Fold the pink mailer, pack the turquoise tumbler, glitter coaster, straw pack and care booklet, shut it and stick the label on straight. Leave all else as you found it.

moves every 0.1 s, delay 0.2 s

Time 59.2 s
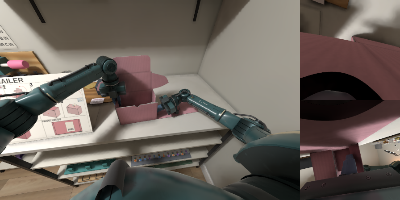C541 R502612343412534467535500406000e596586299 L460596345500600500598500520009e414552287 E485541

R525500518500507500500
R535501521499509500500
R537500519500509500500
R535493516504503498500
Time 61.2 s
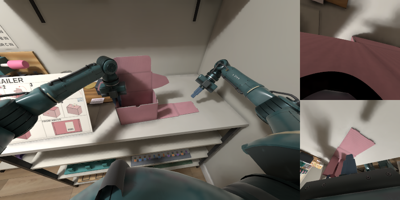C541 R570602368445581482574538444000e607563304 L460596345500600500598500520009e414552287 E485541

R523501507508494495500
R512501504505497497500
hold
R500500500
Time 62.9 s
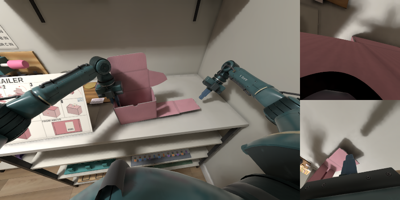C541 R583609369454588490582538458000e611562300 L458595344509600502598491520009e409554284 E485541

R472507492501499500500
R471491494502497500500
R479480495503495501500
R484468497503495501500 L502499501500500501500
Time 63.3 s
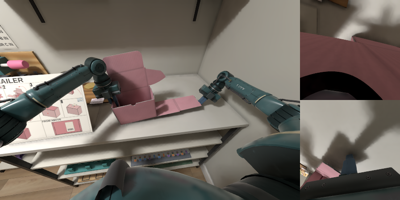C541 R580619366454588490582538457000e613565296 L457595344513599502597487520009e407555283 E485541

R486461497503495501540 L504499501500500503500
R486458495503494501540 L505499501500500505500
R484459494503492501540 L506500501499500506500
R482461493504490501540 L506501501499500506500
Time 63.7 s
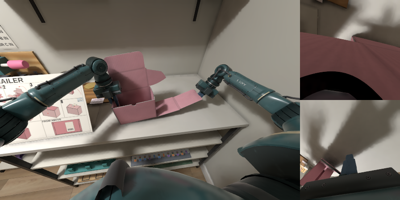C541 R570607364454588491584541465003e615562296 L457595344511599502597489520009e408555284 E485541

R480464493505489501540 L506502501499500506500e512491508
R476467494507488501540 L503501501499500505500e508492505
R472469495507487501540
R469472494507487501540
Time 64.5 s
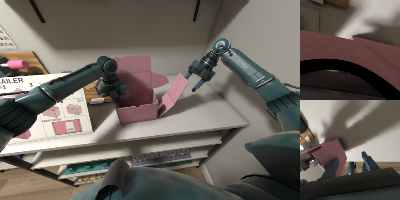C541 R550579359454588491589546500075e610557303 L460596345500600500598500520009e414552287 E485541

R460490495503493501500
R461494494502496501500
R461497493
R462503492499500502500
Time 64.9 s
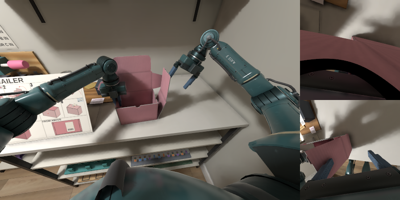C541 R534572357454588491587547516110e602557310 L460596345500600500598500520009e414552287 E485541

R461509493499500504500
R465516493499500504500
R470521494
R478524496500500499500
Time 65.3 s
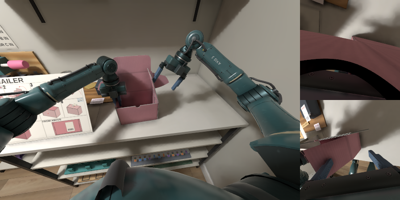C541 R518573354452587490585549517110e594559314 L460596345500600500598500520009e414552287 E485541

R486524498501500495495
R492521499502500492500
R494517499502500491487
R494512499502500491500
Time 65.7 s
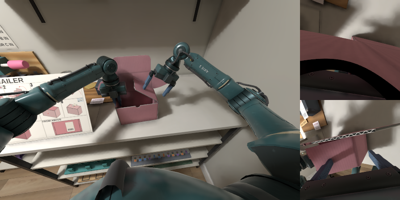C541 R508582352453588490586548517106e589564316 L460596345500600500598500520009e414552287 E485541

R495508499502500490479
R495505499502500489500
R496503499502500489500
R497502500501500493500
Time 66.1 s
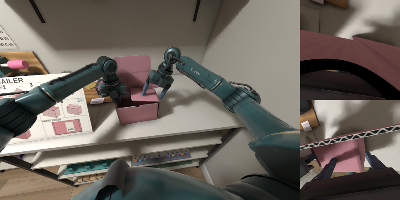C541 R505588351465593493591536518084e584563318 L460596345500600500598500520009e414552287 E485541

R499501500
hold
hold
R500508500502500493496
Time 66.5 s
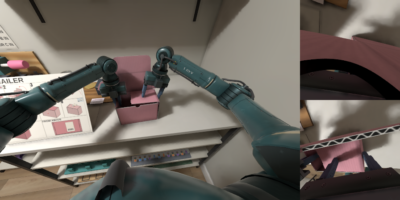C541 R504589351475597495595526519076e580561320 L460596345500600500598500521009e414552287 E485541

R501516500503500485500
R502522500503500482500e484490507
R504526501503500484486e489490505
R506531502502500490500e496499501
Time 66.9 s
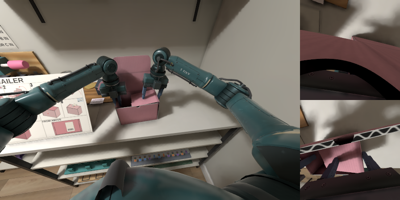C541 R504592351485599497597516519072e577560321 L460596345500600500598500521009e414552287 E485541

R507532502501500496481
R508524502
R508511502500500500481
R508503501
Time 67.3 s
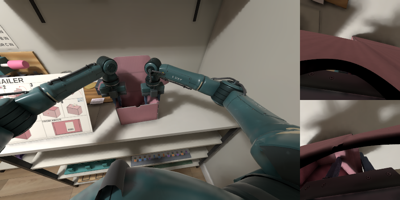C541 R506604352500600500598500520049e575559322 L460596345500600500598500521009e414552287 E485541

R508499501500500500464
R506497501
R506497502
R504498501
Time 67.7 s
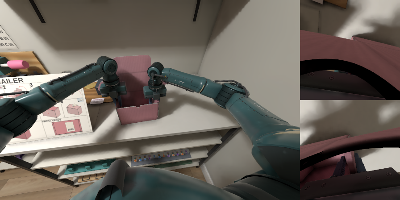C541 R509606352500600500598500520027e577561321 L461596345501600500598499520009e414552287 E485541

hold
hold
hold
hold
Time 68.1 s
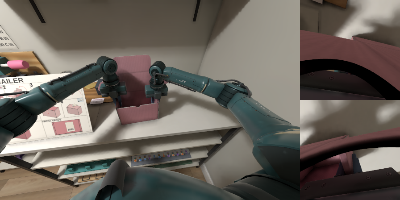C541 R511606352499600500598501520012e578560320 L460596345500600500598500520009e414552287 E485541

hold
R500499500500500501497 L500501500500500500518
hold
hold
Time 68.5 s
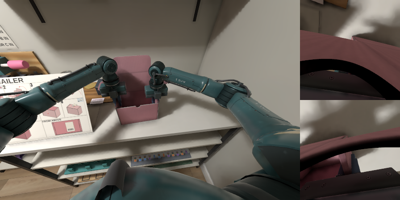C541 R511606352501600500598499520009e578560321 L460596345500600500598500520009e414552287 E485541

R499499500500500501507
hold
R500500500
L500496499
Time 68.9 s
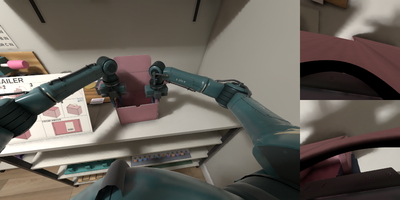C541 R511606352500600500598500520009e578560321 L460596345500600500598500520027e414552287 E485541

R500501500 L500491499
R500504500 L500481500
R500509500 L500469501
R500513500 L500461501
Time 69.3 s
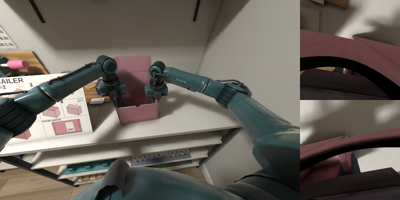C541 R511606352500600500598500520009e578560320 L460594345500600500598500520027e414551287 E485541

R500517500e500505499 L500459501e503472502
R500515500e500507498 L500469501e503473500
R501512499 L500485501
L500498501
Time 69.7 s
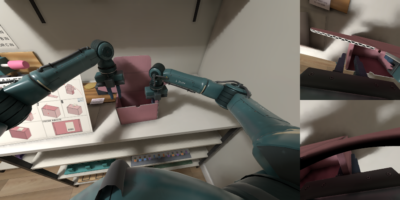C541 R510608353500600501598500520010e578561321 L460580345500600500598500520027e415543288 E485541

hold
hold
R501506499499500500490 L498499488500500500525e489493495
R501502499 L497499475e480491490
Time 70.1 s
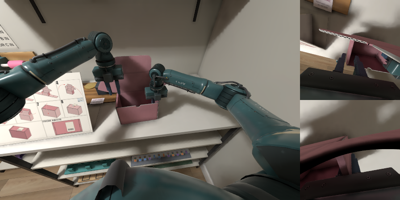C541 R511608353500600500598500519009e578562321 L460575345500600500598500520027e415539288 E485541

R500501499 L496498468498502500500e477492487
R502501499500501500500 L497497467497504500500e481488488
R508500496500505500500 L496497467496505500500e483490489
R516498493499510500500 L495498467496506500500e484495489
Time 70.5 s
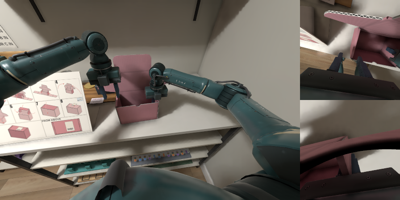C541 R511608352500600500598500519009e578561320 L459574334500600499598500518049e408536284 E485541

R519498492499513500500 L492498468495506500500e483492487
R519498491500513500500 L488499469495506500500e482491485
R519498491500512500500 L482500473495506500500e481495484
R519499492500512500500 L478502477496507500500e480501483
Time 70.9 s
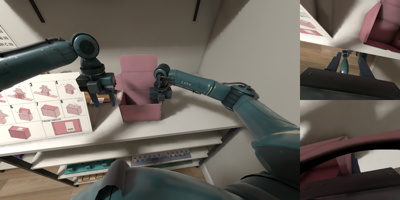C541 R517608350500600500600500505009e583562318 L456574321499600493600501510052e400533279 E485541

R519501492500513500500 L474503482496507500500e481495481
R518502492500513500500 L471503486495506501500e483492481
R515502493499510501500 L469503490495506501500
R511501495499507501518 L468504493496507500500
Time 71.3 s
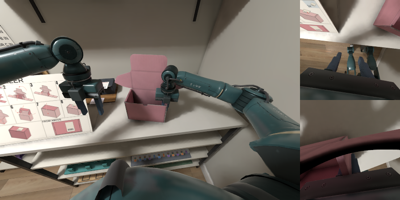C541 R525608346500600501599500486009e592562315 L447575312498599488600502500052e392531271 E485541

R506501498 L468506495496507500500e487503485
R502498499500501500500 L468505497496506500500e490495486
R500482499 L469504498496506501500e491496487
R500463498 L468505498496506501500e492501489
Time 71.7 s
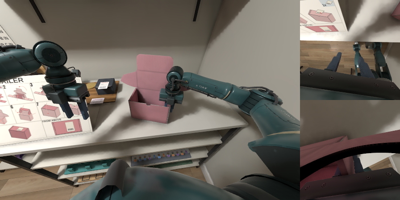C541 R529608345500600500597500478025e596562312 L434577309497598482600502490052e386531264 E485541

R500453498e498477507 L468505497496506500500e492500488
R500454496e501468506 L468505497496506500500e494494489
R503460487e506467501 L468504498496506501500e494495489
R506468475e512472495 L468504498496507501500e494500490
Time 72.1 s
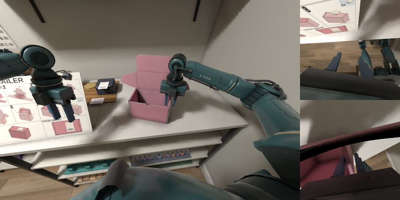C541 R529593344500600500597500478027e596556314 L420579308495597476598501481052e382530259 E485541

R510478465e517479490 L468505497496507501500e495500491
R511487462e518488488 L470505497496506500500e497495493
R508494474 L481502499e498494494
hold
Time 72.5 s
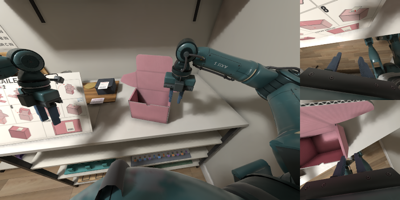C541 R532580333500600500597500478027e601544312 L406581306492595471596500472052e380529255 E485541

R500501499
hold
hold
R500500500
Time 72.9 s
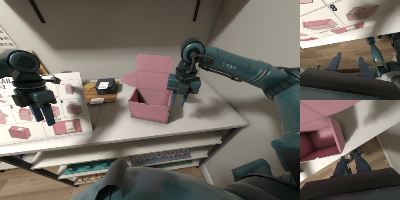C541 R533580328500600500597500478027e604543310 L403581306492595470596499470052e379528253 E485541

hold
L500500499
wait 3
Le501495500
Le503487500
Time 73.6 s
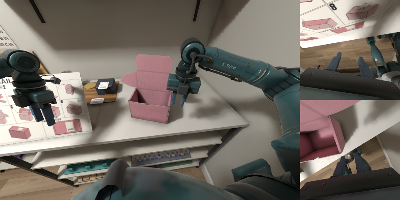C541 R533580328500600500597500478027e604543310 L403581306491595470596500470052e379528253 E485541

Le505481500
Le506480500
Le508478501
Le509477500
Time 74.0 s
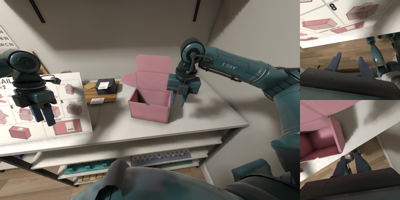C541 R533580328500600500597500478027e604543310 L403581306491595470596499470052e380523253 E485541

Le510478501
Le508483501
hold
hold
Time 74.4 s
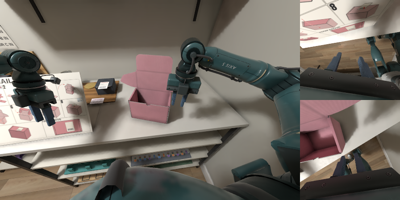C541 R533580328500600500597500478027e604543310 L403581306491595470596499470052e384514253 E485541

hold
R500498500 L499498500
R500493500e500493500 L500493500e500493500
R500487500e500486500 L500486500e500486500
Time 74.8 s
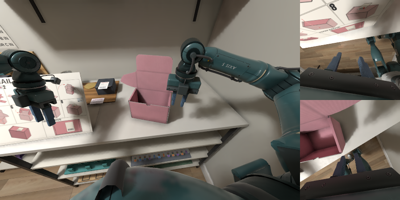C541 R533580328500600500597500478027e604543310 L403581306491595470595499470052e385512253 E485541

R500480500e500480500 L500480500e500480500
R500475500e499477501 L500476500e500477499
R500471500e499475501 L500472500e501475499
R500477500e499478501 L500476500e500478500
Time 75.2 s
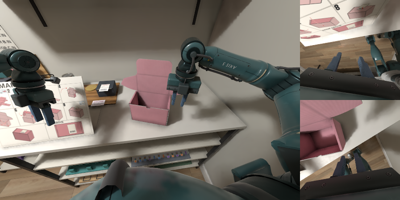C541 R533579328500600500597500478027e604544310 L403580306491595470595499470052e385513253 E485541

R500479500e499478500 L500479500e500479500
R500479500e500478500 L500480500e500479500
R500479500e500479500 L500479500e500479500
R500479500e499479500 L500478500e500479500
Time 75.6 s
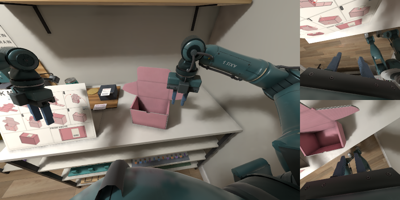C541 R533578328500600500597500478027e604544310 L403579306491595470596499470052e385512253 E485541

R500480500e499479500 L500480500e500479500
R500479500e500479500 L500480500e500479500
R500480500e500479500 L500480500e500479500
R500481500e500480500 L500481500e500480500
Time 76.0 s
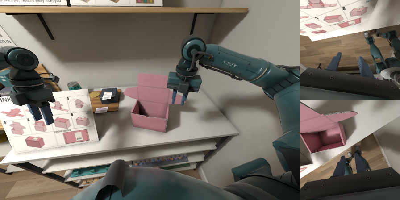C541 R533578328500600500597500478027e604543310 L403579306491595470596499470052e385512253 E485541

R500485500e500482500 L500485500e500482501
R500491500e500488500 L500491500e500487501
Le500494501
hold
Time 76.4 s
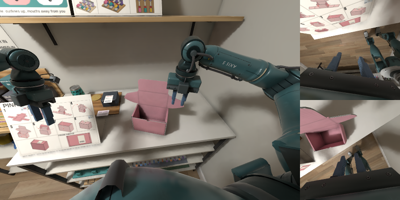C541 R533579328500600500597500478027e604543310 L403580306491595471596499470052e385512253 E485541

R500500500
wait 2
B500501499
L500500500 B499503494
B499507487
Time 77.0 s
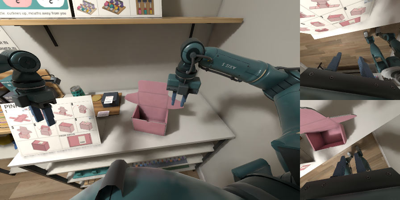C541 R533580328500600500597500478027e604543310 L403581306491595470595499470052e385512253 E485541

B498511480
B498515474
B497519467
B497522461
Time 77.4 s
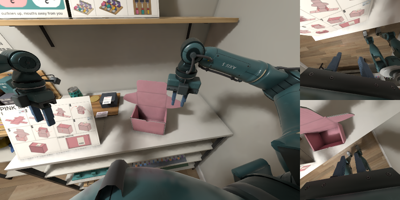C541 R533580328500600500597500478027e604543310 L403581306491595470596499470052e385512253 E485541

B496525455
B496528450
B496531446
B496534442
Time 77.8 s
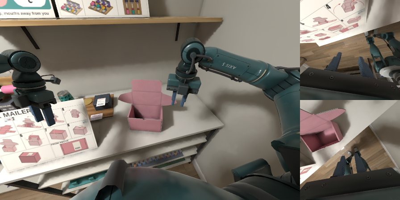C541 R533580328500600500597500478027e604543307 L403581306491595470595499470052e384512255 E485541

B496536438
B495537435
B495538432
B495539431
